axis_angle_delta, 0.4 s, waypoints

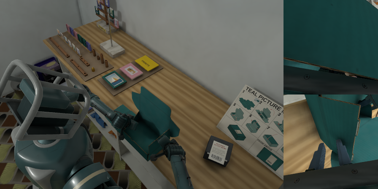R 461 -155 970, 33 56 -76, -11 82 56, 26. L 462 98 876, 57 20 -80, -32 95 0, 3. Base. Camera 10 -520 1941, 44 53 -73, 77 -64 0

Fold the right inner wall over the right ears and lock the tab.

right position: 0.7 0.7 0.1; rotation: -0.50 -0.62 -0.60 0.9; gripper: 2.6
left position: 0.0 -0.1 -0.6; rotation: -0.65 -0.63 -0.43 1.0; gripper: 0.4
base: 0.0 0.0 0.0
